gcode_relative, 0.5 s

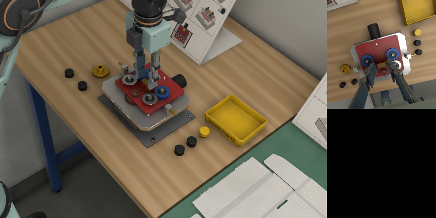R 515 92 127, 1 0 -100, 12 -99 0, 36. Base. Camera 56 -583 939, 40 52 -75, 83 -56 6

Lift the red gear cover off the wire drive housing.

G91 G1 X-0.5 Y0.3 Z-8.2 A0.0 B0.0 C0.0 S14.3
